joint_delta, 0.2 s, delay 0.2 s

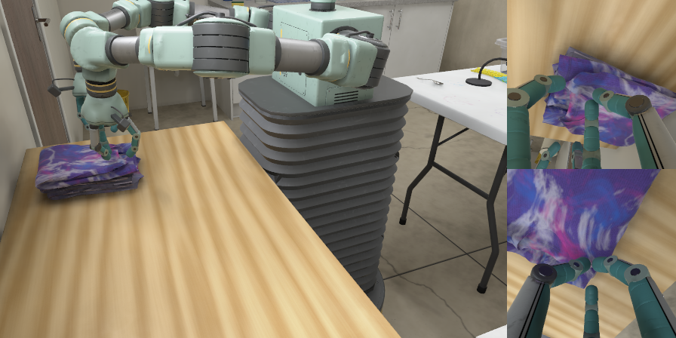R joints 102 16 -105 66 -97 92 -66, 612 -72 100, 2 15 -99, -8 -98 -15, 23, tips 0 -10 146, 9 5 146, -33 19 147. L joints 104 19 -106 75 -98 87 78, 596 67 100, 6 -15 -99, 64 76 -7, 26, tips 0 10 147, 37 -21 147, -9 -5 147. Torso joints 264. Base. Camera 582 949 509, -31 -82 -49, -93 36 0

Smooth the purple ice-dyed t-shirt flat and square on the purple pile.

R497500500499499497501503t500500500i500500500m496503499 L497500499499499497501500t500500500i500500500m500500500 B500500500
